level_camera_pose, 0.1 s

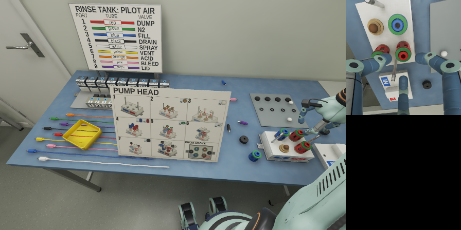R 520 473 297, 0 100 1, 68 0 73, 45, tips 0 -30 146, 27 15 147, -26 15 146. Base. Head -10 53. Camera 610, 0 80 60, 100 0 0
R630618324500600501568500573045t500500500i500500500m500500500 B500500500 E500500

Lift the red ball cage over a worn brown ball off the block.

R630619324500600501568500573045m499500500
